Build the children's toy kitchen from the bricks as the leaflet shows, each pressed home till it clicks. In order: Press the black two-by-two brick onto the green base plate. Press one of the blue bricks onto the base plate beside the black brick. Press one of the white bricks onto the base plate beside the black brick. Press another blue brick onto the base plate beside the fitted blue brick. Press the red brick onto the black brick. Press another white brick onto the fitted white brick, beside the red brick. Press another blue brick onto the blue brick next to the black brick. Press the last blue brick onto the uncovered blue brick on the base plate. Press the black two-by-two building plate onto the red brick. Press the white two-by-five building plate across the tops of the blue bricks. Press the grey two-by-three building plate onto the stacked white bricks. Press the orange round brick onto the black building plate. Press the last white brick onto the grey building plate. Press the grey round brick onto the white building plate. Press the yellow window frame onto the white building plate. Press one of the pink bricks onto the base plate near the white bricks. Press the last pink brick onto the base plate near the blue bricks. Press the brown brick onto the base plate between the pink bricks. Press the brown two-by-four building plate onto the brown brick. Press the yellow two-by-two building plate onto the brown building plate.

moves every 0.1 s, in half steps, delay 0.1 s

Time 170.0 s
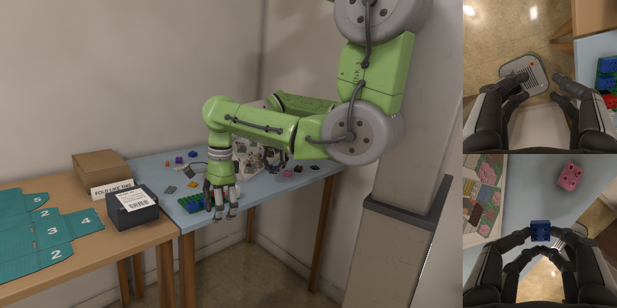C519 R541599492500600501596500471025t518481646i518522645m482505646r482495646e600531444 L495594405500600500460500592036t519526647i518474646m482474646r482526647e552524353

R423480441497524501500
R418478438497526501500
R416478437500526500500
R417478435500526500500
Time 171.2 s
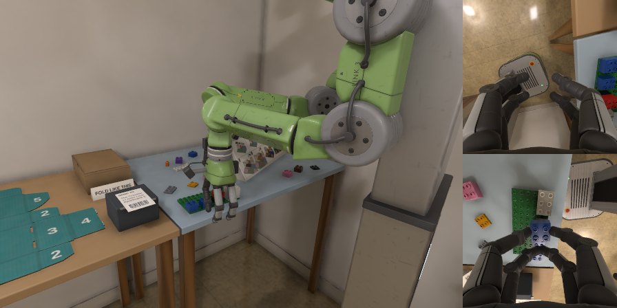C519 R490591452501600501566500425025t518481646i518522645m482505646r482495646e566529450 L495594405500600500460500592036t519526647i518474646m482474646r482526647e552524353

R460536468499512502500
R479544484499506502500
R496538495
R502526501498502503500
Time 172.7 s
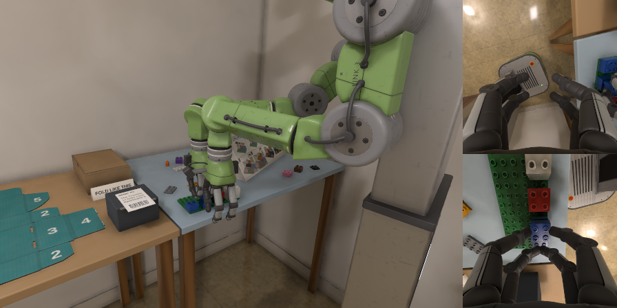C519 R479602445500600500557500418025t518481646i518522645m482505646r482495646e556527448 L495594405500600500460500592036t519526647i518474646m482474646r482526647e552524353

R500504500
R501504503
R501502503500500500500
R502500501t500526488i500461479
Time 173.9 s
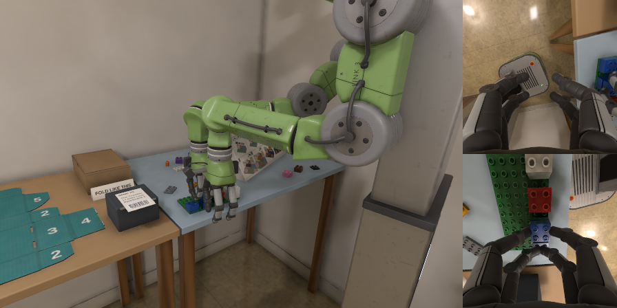C519 R479604445500600500557500418025t518481646i518522645m482505646r482495646e555527448 L495594405500600500460500592036t519526647i518474646m482474646r482526647e552524353

R504522500
hold
R503516502t500527487i500462481
hold
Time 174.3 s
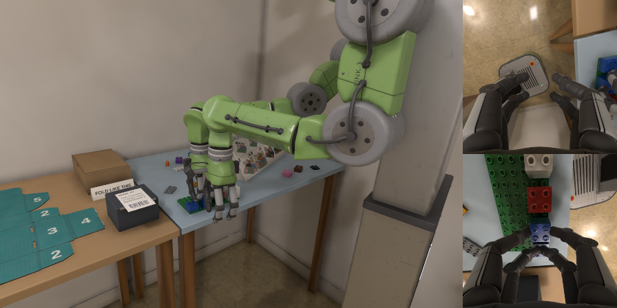C519 R479605445500600500557500418025t518482645i518522645m482505646r482495646e554527447 L496594405500600500460500592036t519526647i518474646m482474646r482526647e552524353

hold
R504508500t500521491i500470487m500470481r500530481
R504500500t500507498i500489497m500489495r500511495
R503500499t500499500i500500501m500501500r500499500
R502498501t500499500i500501500m500501500
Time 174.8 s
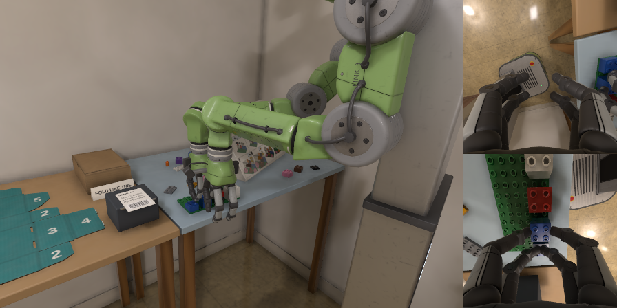C519 R479604445500600500557500418026t518481646i518523645m482505646r482495646e555527447 L495594405500600500460500592036t519526647i518474646m482474646r482526647e552525353

Rt500498500i500501500m500501500r500499500
Ri500501499m500501499r500499499
R503500499t500494500i500505500m500506500r500494500
Rt500491500i500509500m500514500r500486500
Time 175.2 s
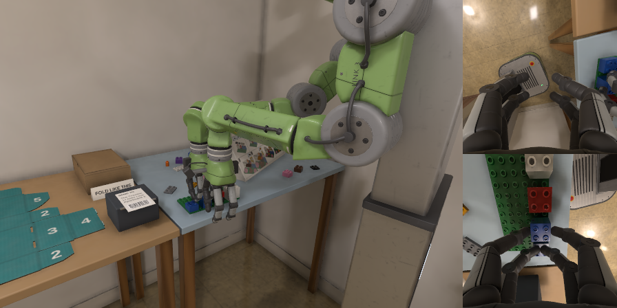C519 R479604445500600500557500418031t518478646i518525646m482508646r482492646e555527448 L495594405500600500460500592036t519526647i518474646m482474646r482526647e552524353

Rt500493501i500507501m500518501r500482501
Rt500497501i500503501m500514500r500486500
Rt500501501i500499501
Rt500503500i500496500
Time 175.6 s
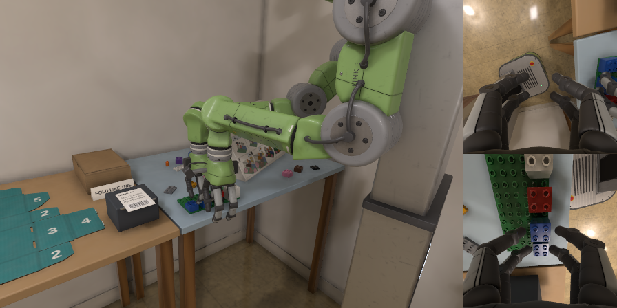C519 R479604445500600500557500418046t518470647i518532646m482524647r482476647e555527447 L495594405500600500460500592036t519526647i518474646m482474646r482526647e552524353

R503496499t500503500i500496500
R503490499i500495500
R502480501t500498500i500499500m500503500r500497500
R502460504
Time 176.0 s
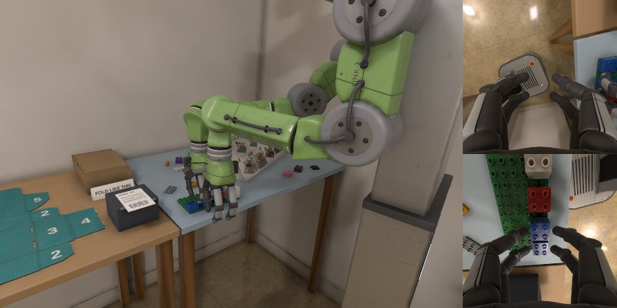C519 R479602445500600500557500418038t518473647i518527647m482527647r482474647e555527448 L495594405500600500460500592036t519526647i518474646m482474646r482526647e552524353

R506444510t500498500
R519442536i500501500
R532450566
R538462579
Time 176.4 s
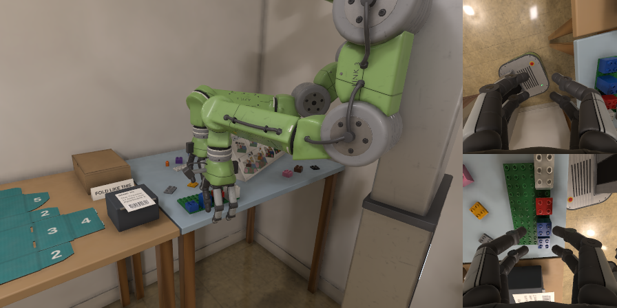C519 R482591452500600500557500418041t518471647i518528647m482529647r482471647e560527450 L495594405500600500460500592036t519526647i518474646m482474646r482526647e552524353

R539470582
R533478572
R528482557
R520488539
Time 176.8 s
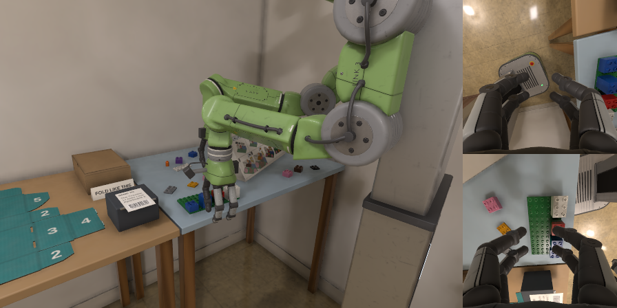C519 R489585468500600499557500418041t518471647i518529647m482529647r482471647e565528454 L495594405500600500460500592036t519526647i518474646m482474646r482526647e552524353

R511492525
R507496513
hold
R502498501
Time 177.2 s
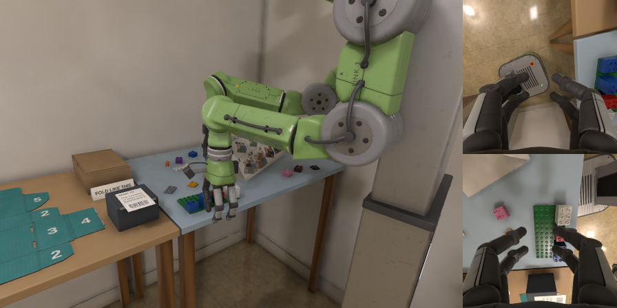C519 R491584471500600500557500418041t518471647i518529647m482529647r482471647e566527455 L495594405500600500460500592036t519526647i518474646m482474646r482526647e552524353

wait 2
B500500501
B502496508
B507489520
R503500502 B512482535
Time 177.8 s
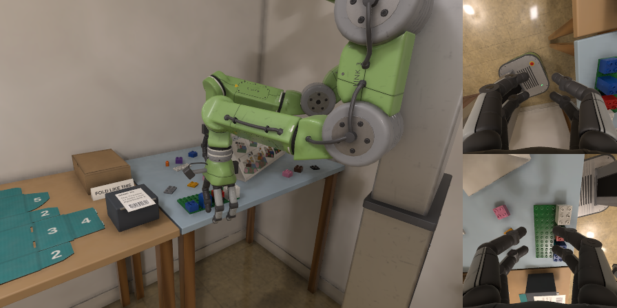C519 R490584471500600500558500419041t518471647i518529647m482529647r482471647e565527455 L495594404500600500459500591036t519526647i518474646m482474646r482526647e552524353

B517476548
B520470558
B523466566
B525464571
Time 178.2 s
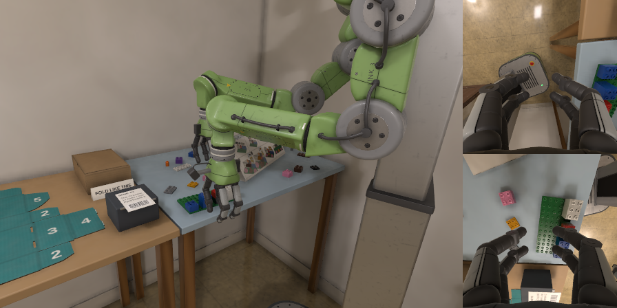C519 R480584471500600500572500430041t518471647i518529647m482529647r482471647e557527469 L497594406500600500443500582036t519526647i518474646m482474646r482526647e563524366

B526463573
B525464571
B524467567
B521471560
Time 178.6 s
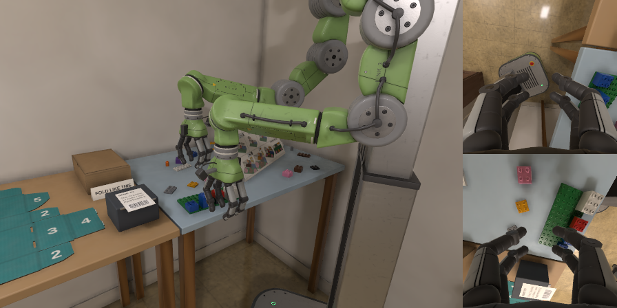C519 R468584468500600500585500447041t518471647i518529647m482529647r482471647e544527482 L499594409500600500427500568036t519526647i518474646m482474646r482526647e572524383

B517476549
B512481537
B507488522
B503495509
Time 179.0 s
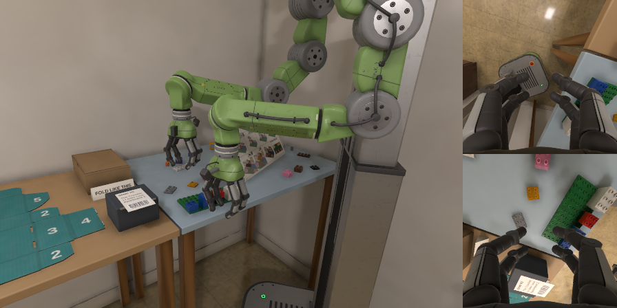C519 R462585465500600500590500457041t518471647i518529647m482529647r482471647e536527488 L499594410500600500419500559036t519526647i518474646m482474646r482526647e575524393

hold
hold
hold
hold
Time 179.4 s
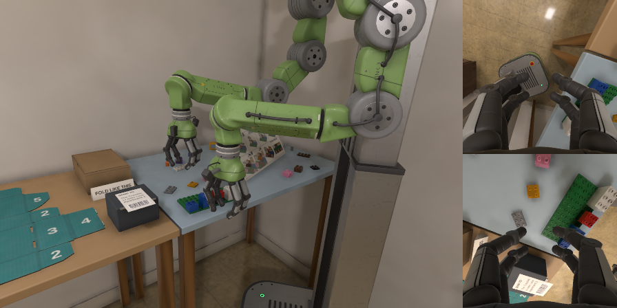C519 R462584464500600500591500458041t518471647i518529647m482529647r482471647e535527488 L500594409500600500419500559036t519526647i518474646m482474646r482526647e575524393

hold
hold
hold
hold
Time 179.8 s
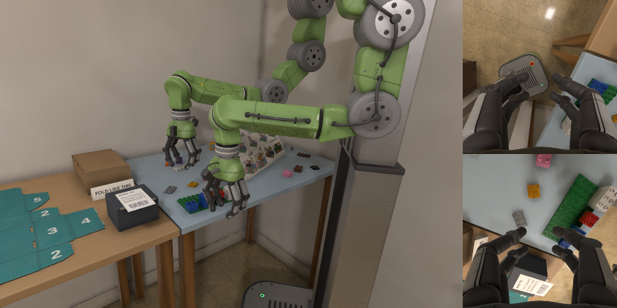C519 R462584465500600500591500458041t518471647i518529647m482529647r482471647e535527488 L499594410500600500419500559036t519526647i518474646m482474646r482526647e575524393

hold
hold
hold
hold
R501500509
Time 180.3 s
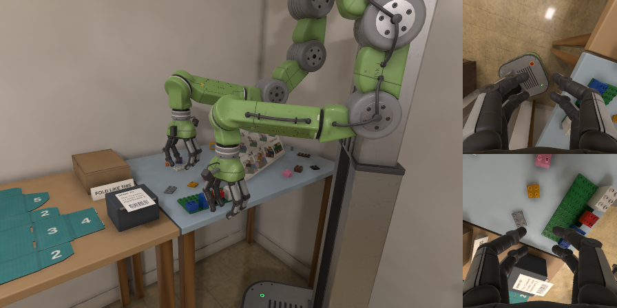C519 R462584465500600500591500458041t518471647i518529647m482529647r482471647e535527488 L500594410500600500419500559036t519526647i518474646m482474646r482526647e575524393

R500502521
R500504539500502500500
R499508558
R497510578500504500500
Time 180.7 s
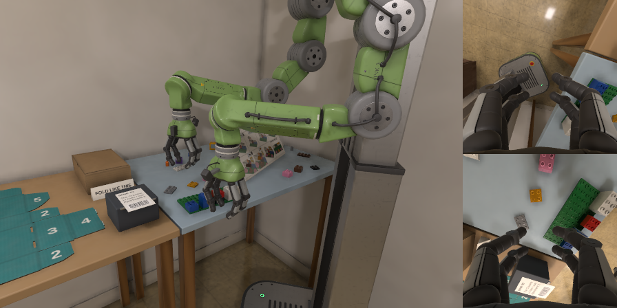C519 R462585469500600500590500457041t518471647i518529647m482529647r482471647e536528490 L500594410500600500419500559036t519526647i518474646m482474646r482526647e575524393

R497514594
R496514604501504502500
R495516607501506502500
R496516609
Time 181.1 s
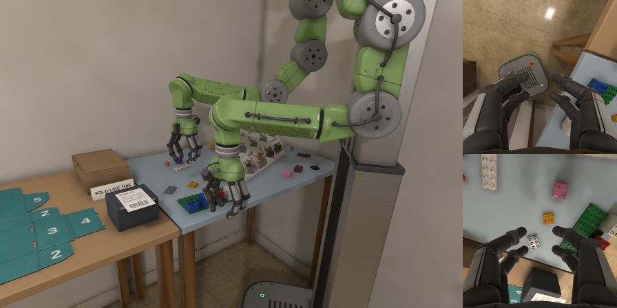C519 R461588488500600499589500455041t518471647i518529647m482529647r482471647e537529495 L500594410500600500419500559036t519526647i518474646m482474646r482526647e575524393

R496514609502504499500
R495514607503504501500
R495516607503504501500
R493514608503506501500
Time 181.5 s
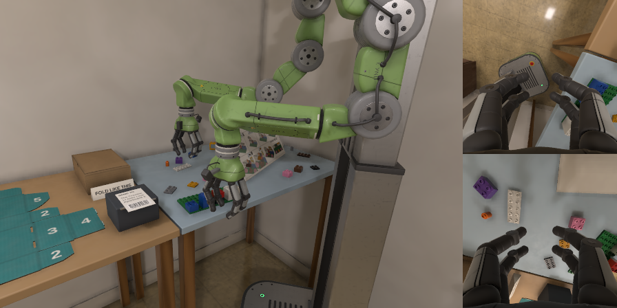C519 R459592515500600499587500451041t518471647i518529647m482529647r482471647e534528503 L500594410500600500419500559036t519526647i518474646m482474646r482526647e575524393

R495514607
R496514609501504502500
R497514606500504500500
R496512600503504501500
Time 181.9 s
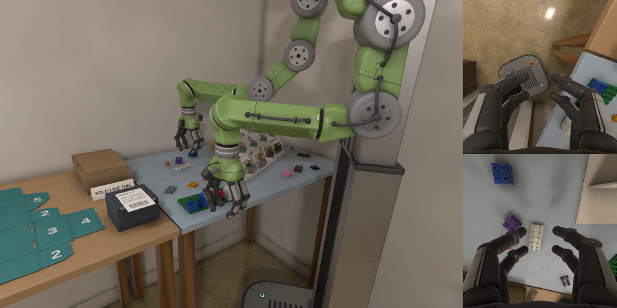C519 R458595536500600499586500449041t518471647i518529647m482529647r482471647e530526509 L500594410500600500419500559036t519526647i518474646m482474646r482526647e575524393

R495512591503504501500
R497512574503504501500
R498512557
R500510539501502502500
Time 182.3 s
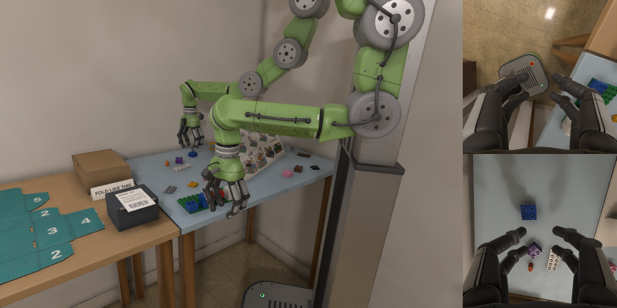C519 R456598556500600500584500446041t518471647i518529647m482529647r482471647e523522519 L500594410500600500419500559036t519526647i518474646m482474646r482526647e575524393

R500508523
R502504511
R502500503
hold
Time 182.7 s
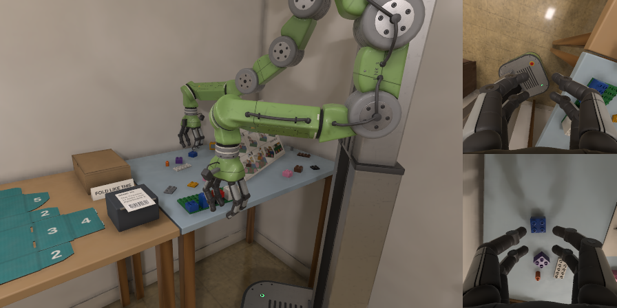C519 R456600562499600500584500446041t518471647i518529647m482529647r482471647e520520523 L500594410500600500419500559036t519526647i518474646m482474646r482526647e575524393

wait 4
R501498497
hold
R502498496
hold
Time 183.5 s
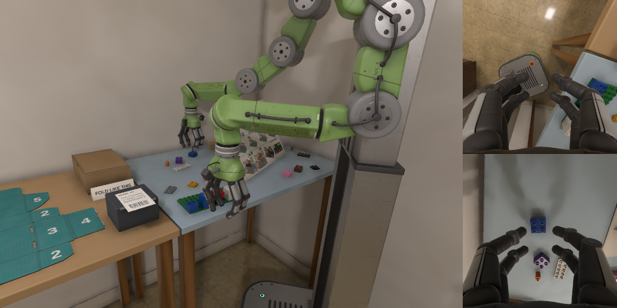C519 R456601562499600500584500445041t518471647i518529647m482529647r482471647e521521523 L500594410500600500419500559036t519526647i518474646m482474646r482526647e575524393

hold
R499502498
R499510498
R498520497501498497500
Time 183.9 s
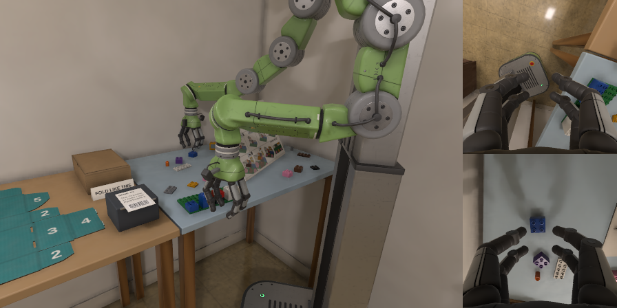C519 R456601562499600500584500445041t518471647i518529647m482529647r482471647e520521523 L500594410500600500419500559036t519526647i518474646m482474646r482526647e575524393

R496526498
R497528499
R499528498
R500520500
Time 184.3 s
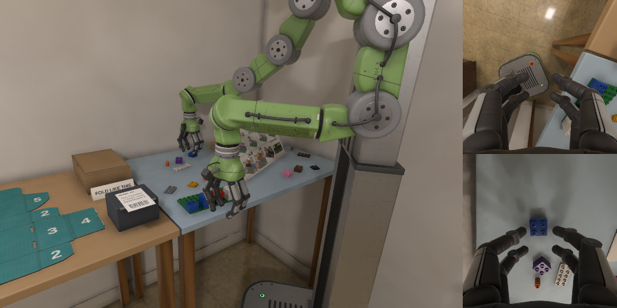C519 R455607561501600500584499446041t518471647i518529647m482529647r482471647e517519524 L499594410500600500419500559036t519526647i518474646m482474646r482526647e575524393

R502512499t500503500i500497500m500497500r500503500
R503506498t500505500i500495500m500495500r500505500
Rt500505500
Rt500505500i500495500m500495500r500505500
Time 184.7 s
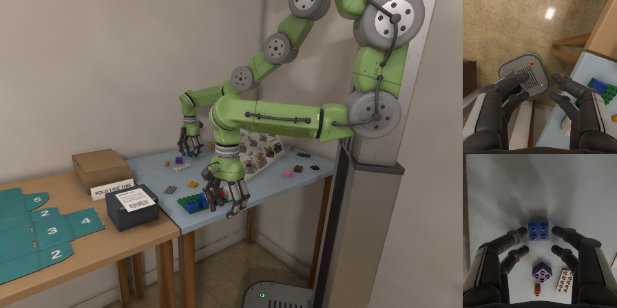C519 R455610561501600500584499446035t518475647i518526647m482526647r482474647e516519525 L500594410500600500419500559036t519526647i518474646m482474646r482526647e575524393

Rt500505500i500495500m500495500r500505500
Rt500505500i500495500m500495500r500505500
Rt500500499i500500499m500495500r500505500
R502500499t500500499i500500499m500495500r500505500
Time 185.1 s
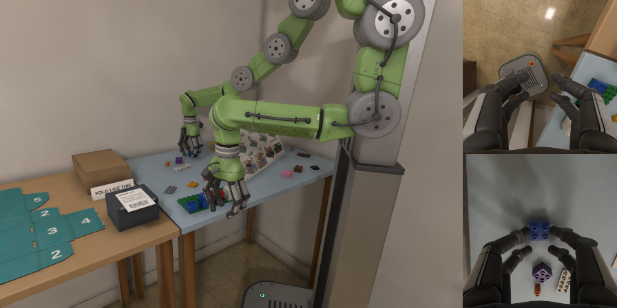C519 R455610561501600500584500446029t518478647i518523647m482520647r482480647e516519525 L500594410500600500419500559036t519526647i518474646m482474646r482526647e575524393

Rm500495500r500505500
Rm500495500r500505500
Rt500499500i500501500m500495500r500505500
Rm500495500r500505500
